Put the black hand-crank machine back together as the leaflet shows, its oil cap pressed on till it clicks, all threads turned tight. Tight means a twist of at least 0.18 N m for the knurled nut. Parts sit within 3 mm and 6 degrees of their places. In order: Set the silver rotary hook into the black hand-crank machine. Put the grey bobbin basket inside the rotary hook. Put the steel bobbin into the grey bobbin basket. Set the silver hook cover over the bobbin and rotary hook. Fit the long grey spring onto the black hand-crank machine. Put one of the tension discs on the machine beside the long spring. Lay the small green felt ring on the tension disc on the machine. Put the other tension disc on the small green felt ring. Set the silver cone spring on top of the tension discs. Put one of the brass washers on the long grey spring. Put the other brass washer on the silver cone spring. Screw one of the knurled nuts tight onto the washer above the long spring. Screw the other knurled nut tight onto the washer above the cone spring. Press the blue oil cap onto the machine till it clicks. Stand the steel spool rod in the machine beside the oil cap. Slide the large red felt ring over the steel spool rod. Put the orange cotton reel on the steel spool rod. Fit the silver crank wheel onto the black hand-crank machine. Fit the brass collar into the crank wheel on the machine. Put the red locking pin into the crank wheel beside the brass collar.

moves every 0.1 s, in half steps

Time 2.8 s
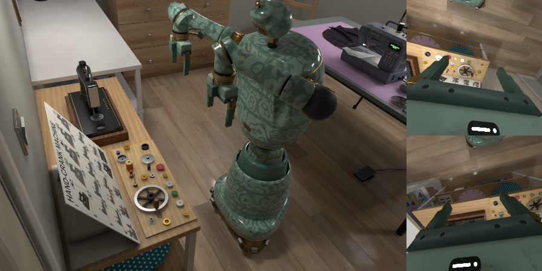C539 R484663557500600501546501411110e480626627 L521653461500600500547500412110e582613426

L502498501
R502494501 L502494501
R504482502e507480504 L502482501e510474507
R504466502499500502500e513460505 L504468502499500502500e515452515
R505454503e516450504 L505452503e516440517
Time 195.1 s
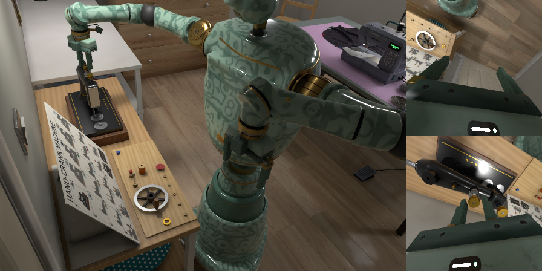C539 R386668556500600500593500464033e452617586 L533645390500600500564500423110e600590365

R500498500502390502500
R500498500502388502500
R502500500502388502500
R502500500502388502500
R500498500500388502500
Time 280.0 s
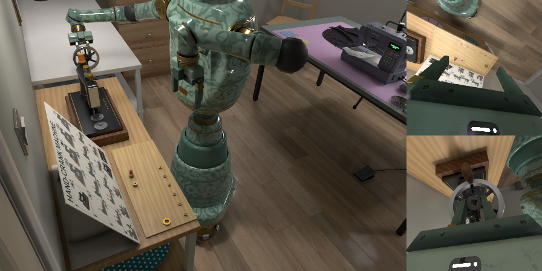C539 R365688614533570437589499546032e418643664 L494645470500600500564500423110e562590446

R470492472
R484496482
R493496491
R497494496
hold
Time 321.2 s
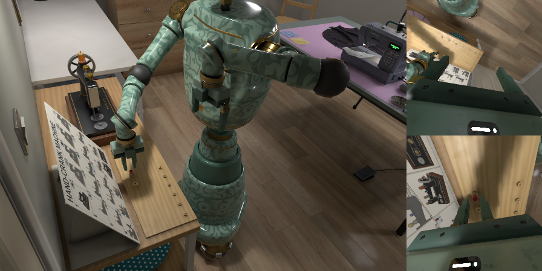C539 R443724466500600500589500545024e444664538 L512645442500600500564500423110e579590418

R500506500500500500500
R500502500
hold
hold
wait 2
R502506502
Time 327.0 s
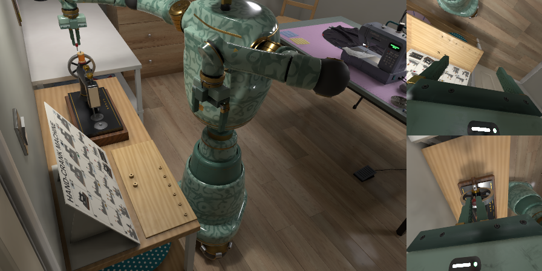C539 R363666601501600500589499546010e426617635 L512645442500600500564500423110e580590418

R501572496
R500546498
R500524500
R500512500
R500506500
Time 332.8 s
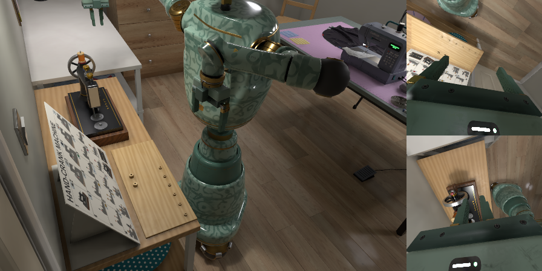C539 R386646619500600500589500545025e449604652 L512645442500600500564500423110e579590418

hold
hold
hold
hold
hold
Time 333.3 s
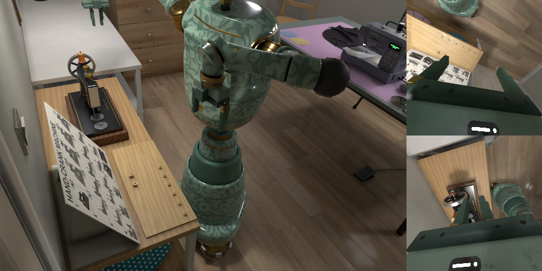C539 R386646619500600500589500545025e449604652 L512645442500600500564500423110e579590418

done
